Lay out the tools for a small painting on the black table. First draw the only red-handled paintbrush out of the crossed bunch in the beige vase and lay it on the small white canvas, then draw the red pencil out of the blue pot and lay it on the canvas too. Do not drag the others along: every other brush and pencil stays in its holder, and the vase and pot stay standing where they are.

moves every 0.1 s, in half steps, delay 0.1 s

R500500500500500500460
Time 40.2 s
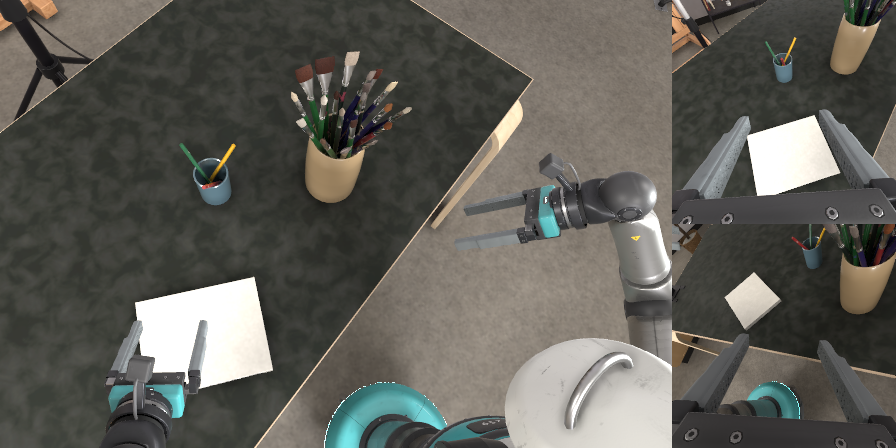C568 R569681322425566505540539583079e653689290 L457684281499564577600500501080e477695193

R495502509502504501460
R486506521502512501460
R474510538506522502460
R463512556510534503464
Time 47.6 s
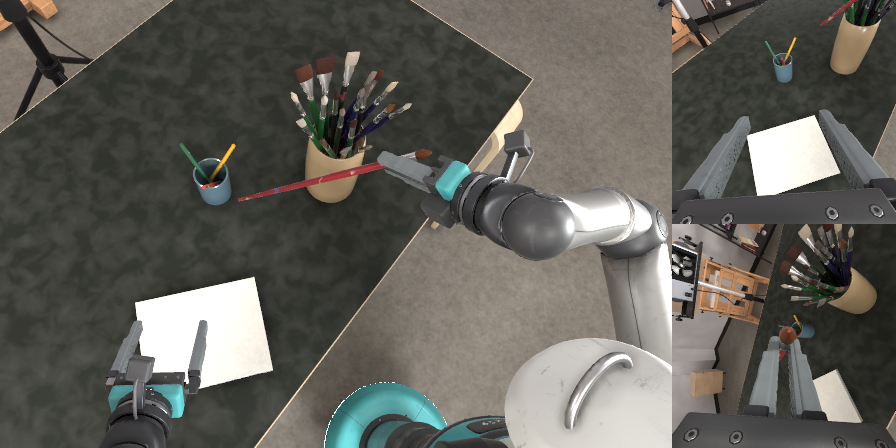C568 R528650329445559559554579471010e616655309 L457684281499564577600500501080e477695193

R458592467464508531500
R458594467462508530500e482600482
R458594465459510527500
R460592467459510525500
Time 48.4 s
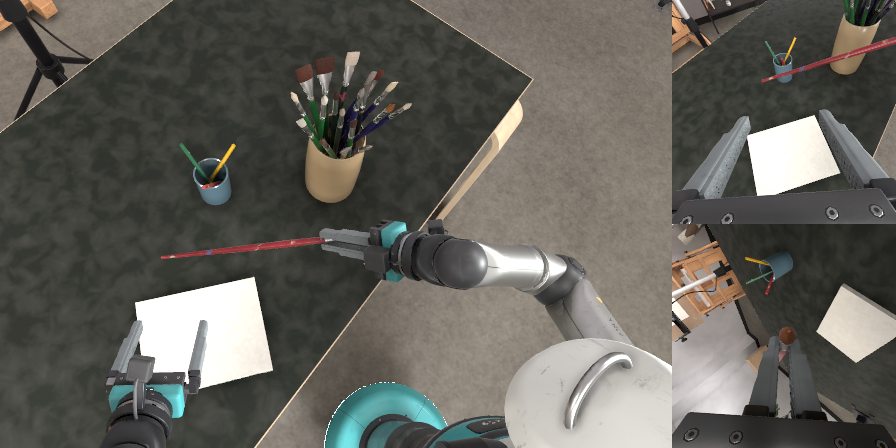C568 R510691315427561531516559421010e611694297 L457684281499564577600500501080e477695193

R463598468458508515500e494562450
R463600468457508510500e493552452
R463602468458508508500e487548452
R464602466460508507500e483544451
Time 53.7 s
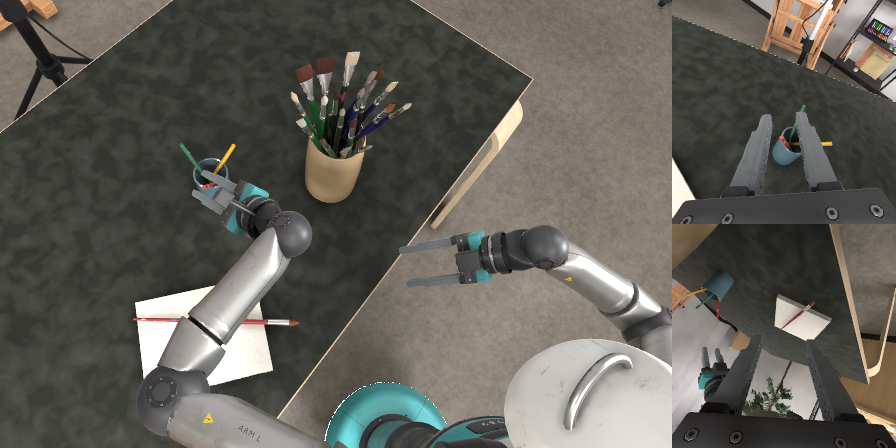C568 R557705315422563505527540412050e658694282 L461705350428547551534459585027e466669260

R587462523513490500500 L548556535513464498500e568508593
R591460525511490499500 L559570528515462498500e586524592
R575468520509492498500 L556576514515466500500e585538571
R552478515506494500500 L539582501513472500500e573538549
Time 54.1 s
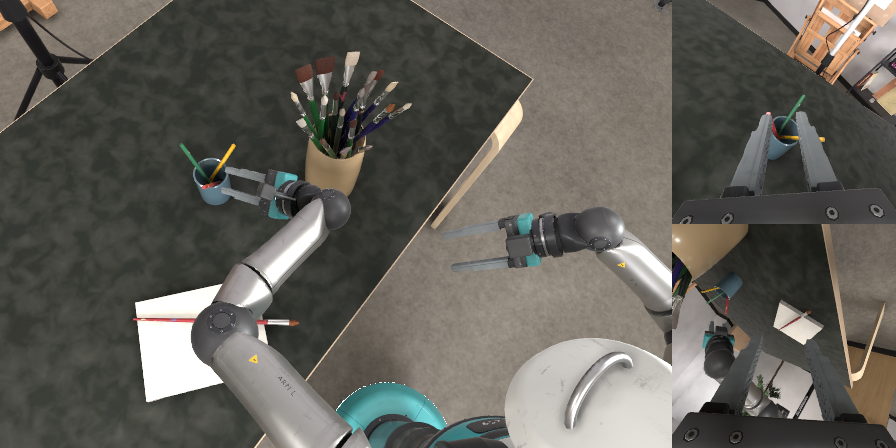C568 R573698319422563505532546417050e669685277 L471717355418543538514451586027e483673279

R525490507 L508566500507484498500e544518528
L484540506502494499500e516500511
L482516505
hold
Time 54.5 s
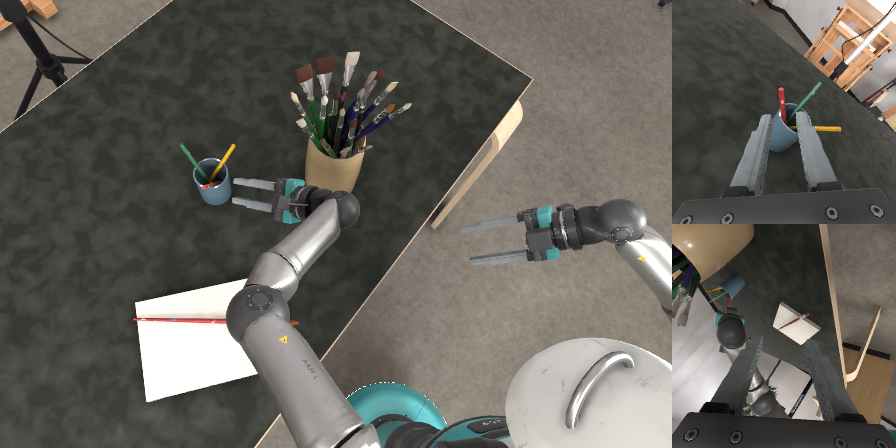C568 R577697320422563504533547418050e671684276 L471727356415542533507448585027e489675283

R500500500
L500500500
L498502501
L486508504e499494502
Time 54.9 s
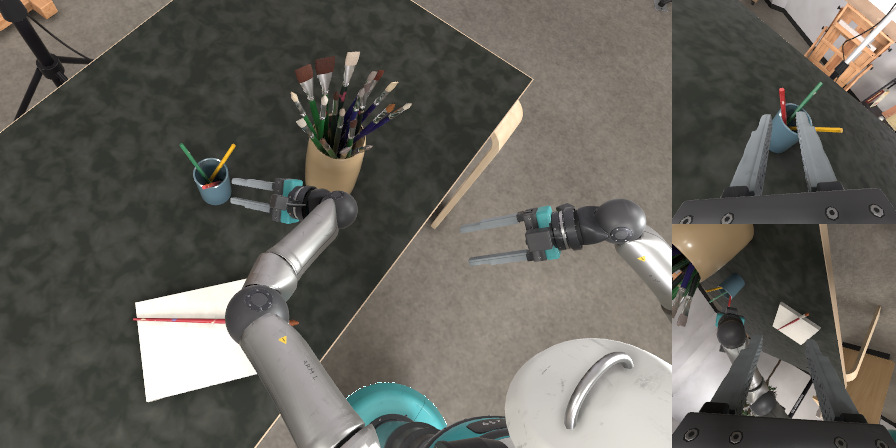C568 R577697320422563504533547418050e671684276 L470727356416542533507448585027e488675283

L472516510498502501500e503492505
L456524516e503496503
L449526518498502501500e506508502
L456524516
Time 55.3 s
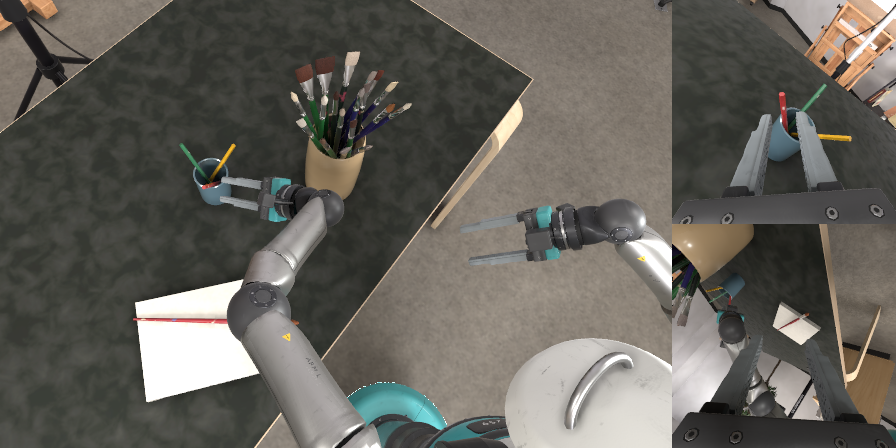C568 R577697320422563504533547418050e671684276 L462731359415542533508449586027e489675283

L465518513
L472516510
L476514510
L486508506
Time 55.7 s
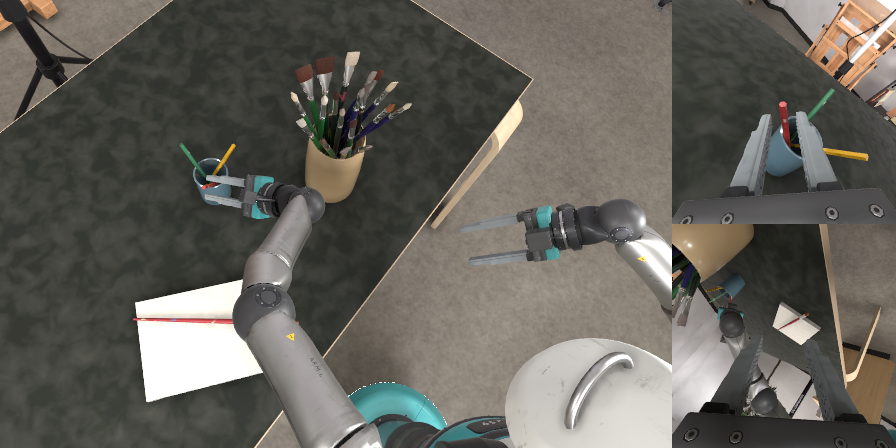C568 R577697320422563504533547418050e671684276 L455735361415542533509450586027e491677284

hold
hold
L500500500500500500472
hold
hold
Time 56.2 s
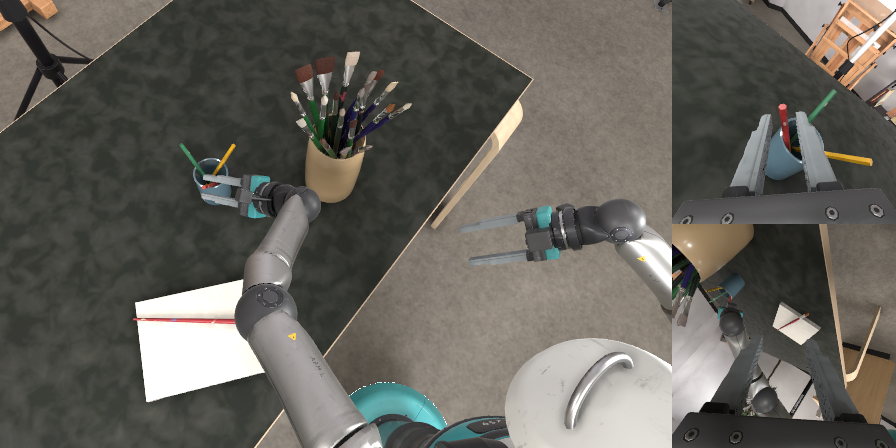C568 R577697320422563504533547418050e671684276 L454735362415542533509449586019e491678284

hold
hold
hold
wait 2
L500486492e485482495
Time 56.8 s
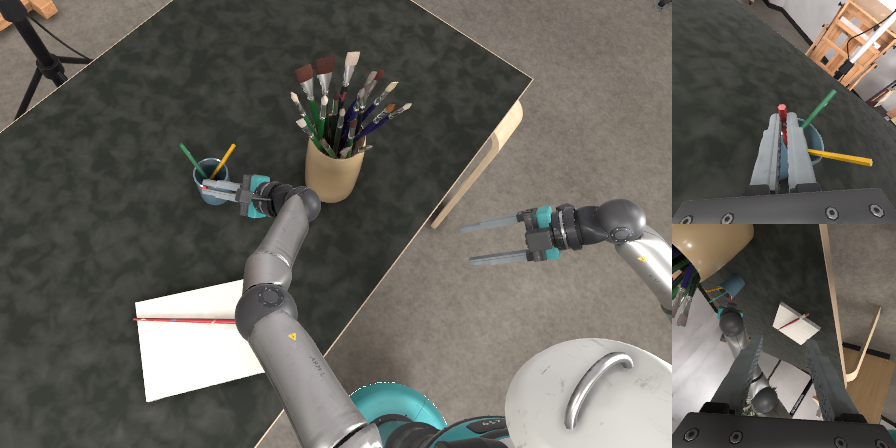C568 R577697320422563504533547418050e671684276 L454735362415542533509449586006e491678284

L499470483
L495458476
L496452472
L496436463
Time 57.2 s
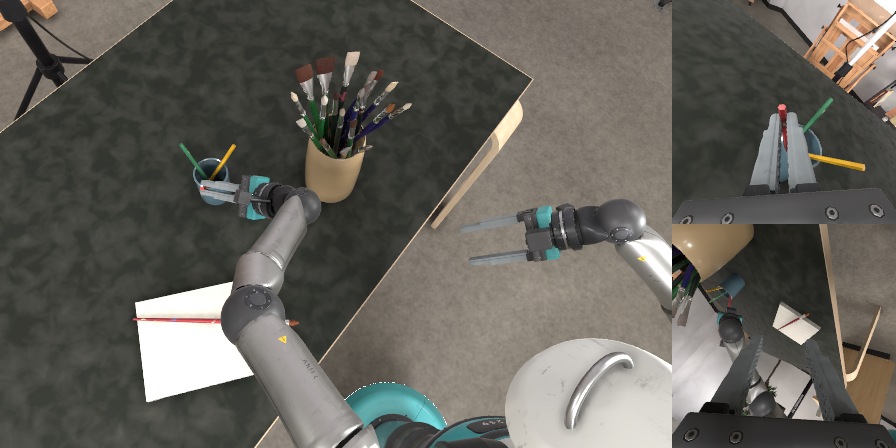C568 R577697320422563504533547418050e671684276 L454729358416542533509449586006e483671280

L495422455
L492412450
L492410450
L494412450
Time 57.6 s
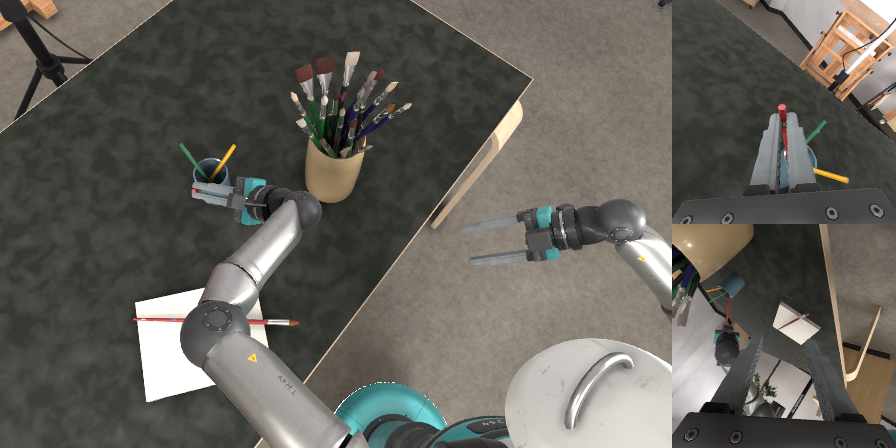C568 R577697320422563504533547418050e671684276 L453712348416542534509449586006e472662271

L495420453e468458461
L494436463
L495458476
L497478489
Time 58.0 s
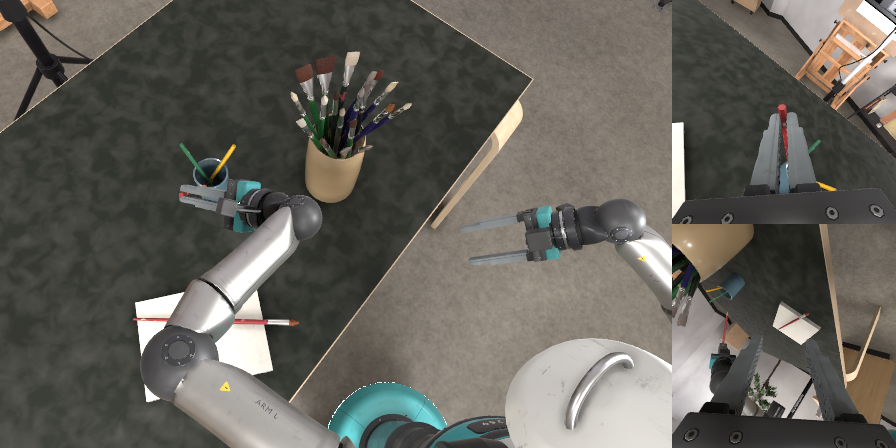C568 R577697320422563504533547418050e671684276 L452696339416542533509450586006e466655263

hold
hold
L500500500
L501500498499502502500
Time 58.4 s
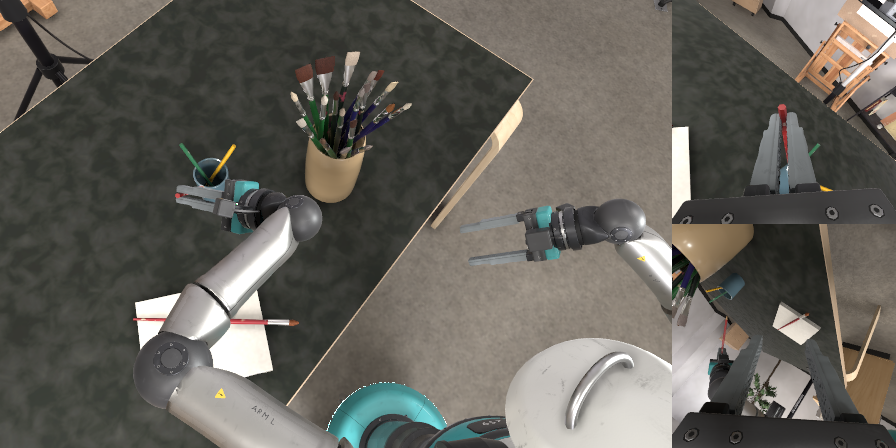C568 R577697320422563504533547418050e671684276 L452695338416542533508450586006e466655263

L501502488491504502500
L502506478480508503500
L502514465467514505500
L498524456456520508500
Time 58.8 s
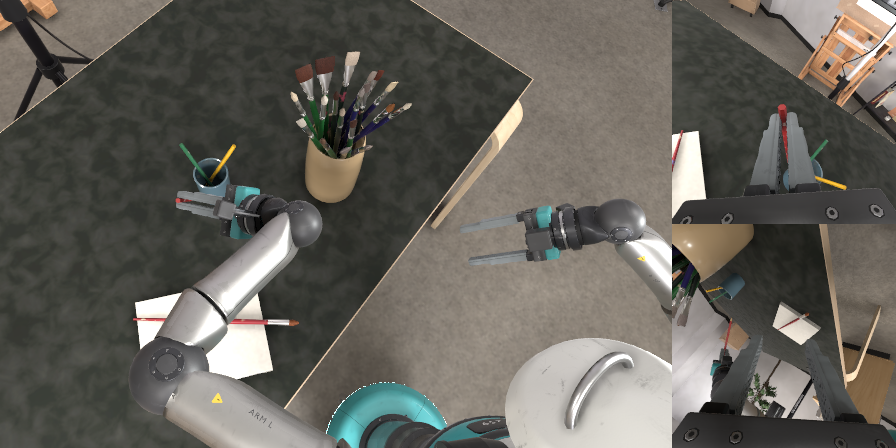C568 R577697320422563504533547418050e671684276 L452697332417545532517467593006e464654260

L495532455450526508500
L493536458448528508500
L495538461445530509500
L498536466447530509500
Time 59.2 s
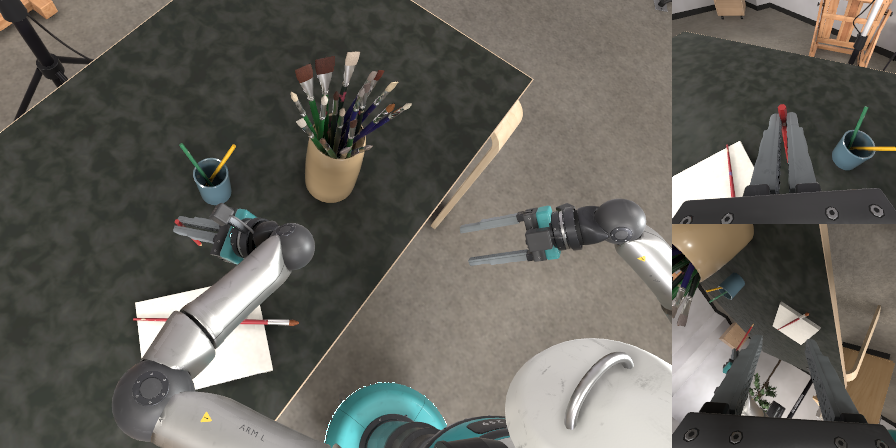C568 R577697320422563504533547418050e671684276 L451703324420552530536501593006e461654253

L499536468448532508500
Re500502500 L499534468448532508500e494494479
L499534468448534508500e494494479
L500534471448536506500e495496480
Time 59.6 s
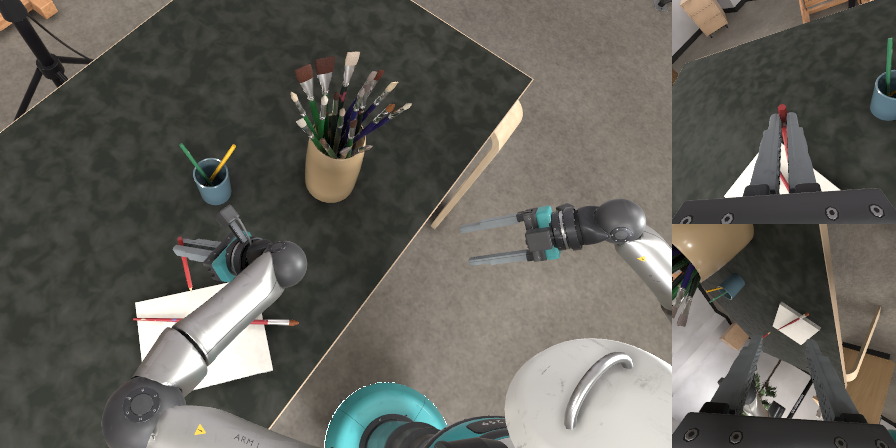C568 R577697320422563504533547418050e671684276 L451711318424558527555537575006e459654249

L502534471448538506500
L502534471450538506500
L504534472450538506500
L504532472451540504500
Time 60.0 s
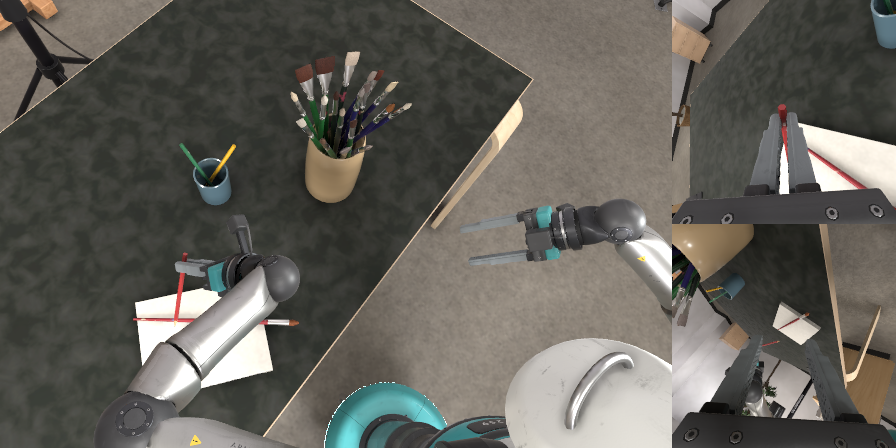C568 R577697320422563504533547418050e671684276 L451718311428565525569562538006e458654245

L506530473453542503500
L507532471455542503500
L507532471455544505500
L508530471455544503500
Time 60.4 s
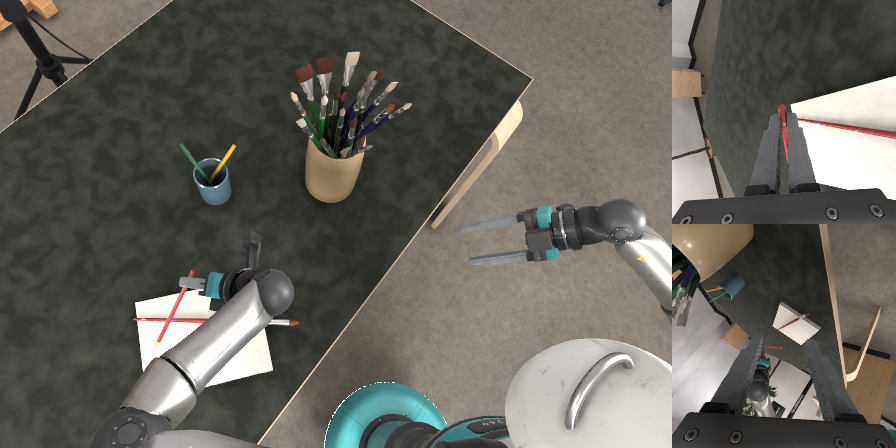C568 R577697320422563504533547418050e671684276 L452725305434572523572569492006e457655241

L508530471455544503500
L510530472458546502500
L511532470458546502500
L511532470458548502500
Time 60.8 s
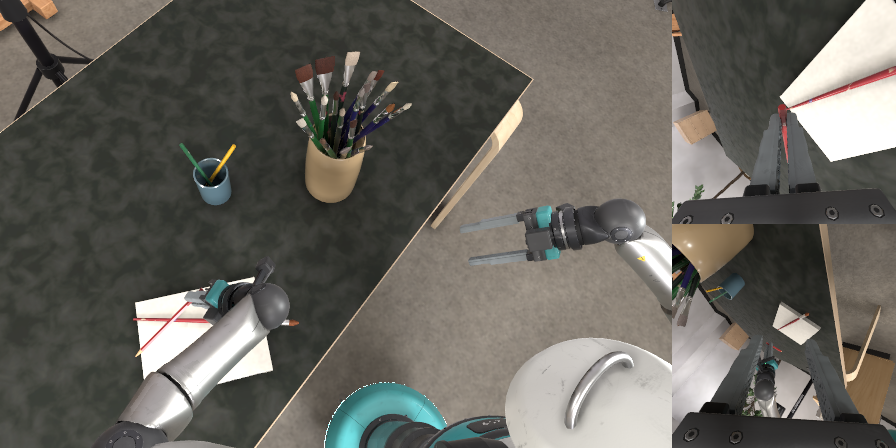C568 R577697320422563504533547418050e671684276 L455732298440578519558558443006e456655237

L511532470460548503500e499512477
L513530470462548501500e498514479
L513532469463550499500
L516532467463552499500
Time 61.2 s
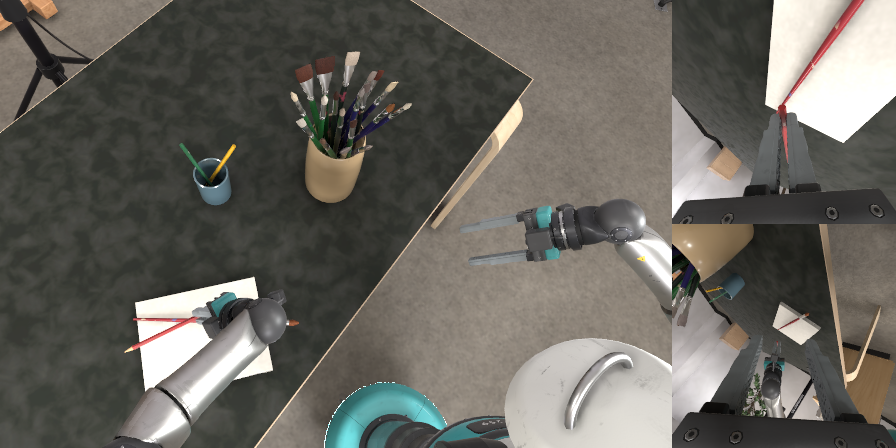C568 R577697320422563504533547418050e671684276 L457739292446582517535540415006e456658232

L516534465463552499500
L518536466465552500500
L521540463467552499500
L522544461470552497500
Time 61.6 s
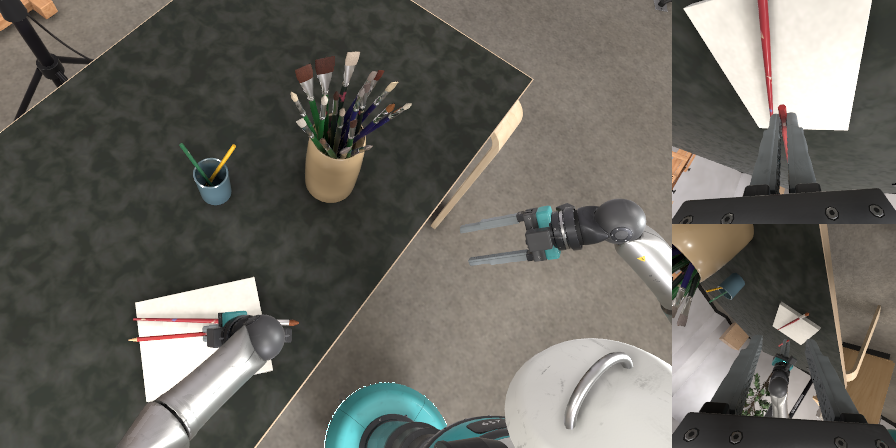C568 R577697320422563504533547418050e671684276 L461746285453587514498515401006e455659230

L523548459473542498500
L522550461482530499500
L519544470490516499500e503516505
L513538479
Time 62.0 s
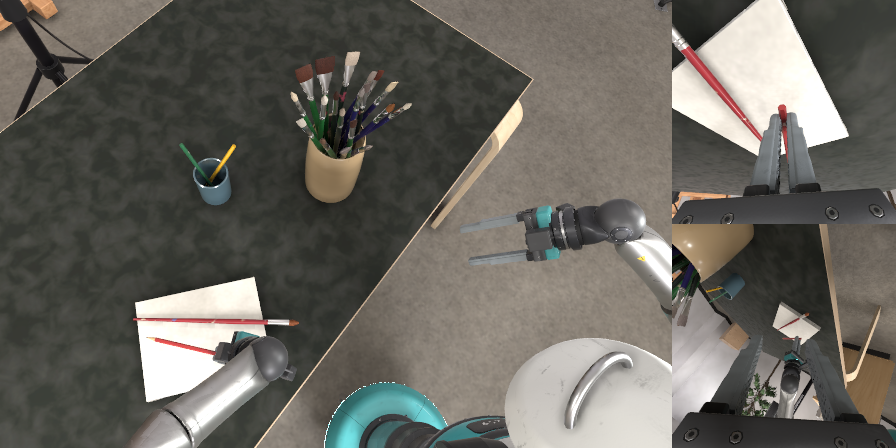C568 R577697320422563504533547418050e671684276 L466757277457589512475501403006e456661230

L508532488
L506526495
L503516497
L501506498
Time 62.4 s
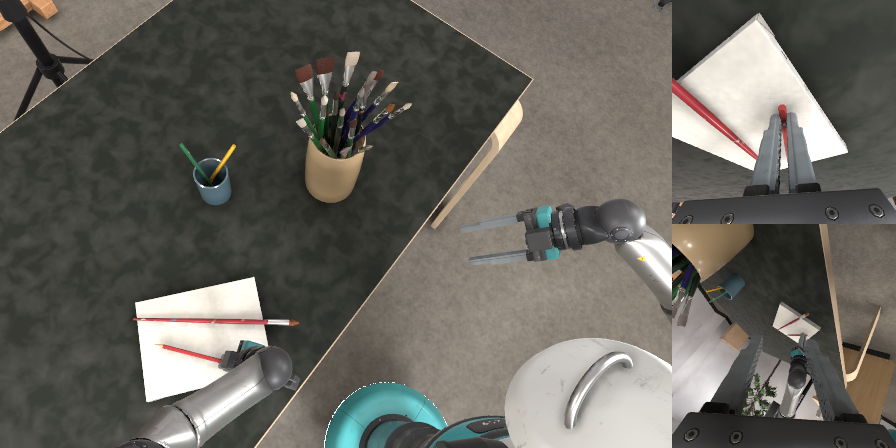C568 R577697320422563504533547418050e671684276 L467762275457589512475501403006e456664233

hold
hold
L500500500500502500518
hold
L500500500500500500500
